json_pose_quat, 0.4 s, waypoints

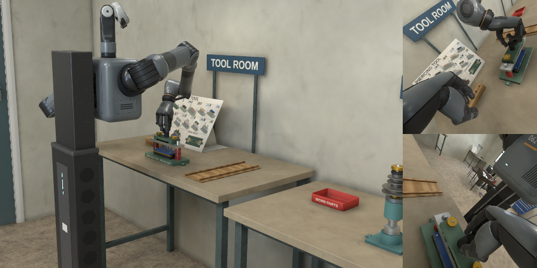R 399 86 956, 1 0 -100, -87 -49 0, 20, tips 17 23 124, 25 60 125, 6 60 125, -13 40 66. L 377 388 1016, 0 0 -100, -89 46 0, 18, tips 17 -29 124, 25 -64 125, 6 -64 125, -13 -40 67. Base. Camera -891 -1736 1393, 62 75 -20, 77 -64 1
{"right": {"position": [0.399, 0.086, 0.956], "rotation": [0.000, -0.862, 0.506, -0.003], "gripper": 0.020, "thumb": [0.017, 0.023, 0.124], "index": [0.025, 0.060, 0.125], "middle": [0.006, 0.060, 0.125], "ring": [-0.013, 0.040, 0.066]}, "left": {"position": [0.377, 0.388, 1.016], "rotation": [0.001, 0.519, -0.854, 0.000], "gripper": 0.018, "thumb": [0.017, -0.029, 0.124], "index": [0.025, -0.064, 0.125], "middle": [0.006, -0.064, 0.125], "ring": [-0.013, -0.040, 0.067]}, "base": [0.000, 0.000, 0.000]}

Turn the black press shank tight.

{"right": {"position": [0.399, 0.087, 0.955], "rotation": [0.005, -0.676, 0.737, -0.001], "gripper": 0.001, "thumb": [0.022, 0.065, 0.107], "index": [0.023, 0.039, 0.116], "middle": [0.006, 0.040, 0.115], "ring": [-0.013, 0.040, 0.063]}, "left": {"position": [0.378, 0.388, 1.016]}}
